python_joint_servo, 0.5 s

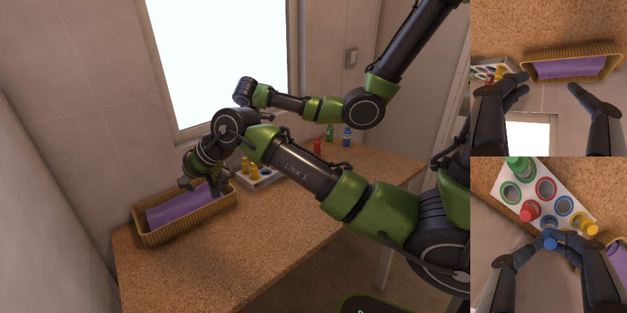R joints -11 20 87 -39 -98 -107, 597 -186 140, 0 2 -100, -33 94 2, 11, tips 0 -14 144, 12 14 146, -12 14 146. L joints -5 -5 120 -17 -66 -113, 558 160 192, 44 -38 -82, 65 76 0, 60, tips 0 39 146, 12 -38 147, -12 -38 147. Torso joints 700. Base. Camera 189 519 517, 52 -72 -45, -84 -53 -13
right.servo_j([-0.194, 0.346, 1.521, -0.678, -1.711, -1.863])
right.gripper.move(0.011)
right.move_thumb(0.000, -0.014, 0.144)
right.move_index(0.012, 0.014, 0.146)
right.move_middle(-0.012, 0.014, 0.146)
left.servo_j([-0.093, -0.081, 2.089, -0.297, -1.158, -1.964])
left.gripper.move(0.060)
left.move_thumb(0.000, 0.039, 0.146)
left.move_index(0.012, -0.038, 0.147)
left.move_middle(-0.012, -0.038, 0.147)
torso.move(0.700)
base.move(0.000, 0.000, 0.000)

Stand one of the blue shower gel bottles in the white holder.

right.servo_j([-0.194, 0.341, 1.497, -0.676, -1.688, -1.845])
right.gripper.move(0.000)
right.move_thumb(0.000, -0.005, 0.141)
right.move_index(0.012, 0.005, 0.142)
right.move_middle(-0.012, 0.006, 0.143)
